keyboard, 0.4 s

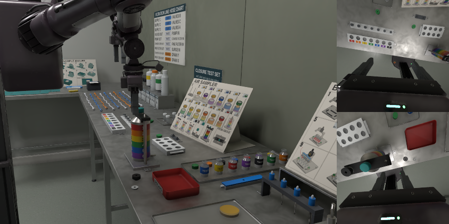R -114 229 1013, 1 100 0, 19 0 -98, 41. L -232 88 1461, 0 100 0, 43 0 -90, 110. Base. Camera 454, 0 23 97, 100 -1 0

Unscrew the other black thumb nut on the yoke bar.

R> a5 r13 w70 e16 L> w1
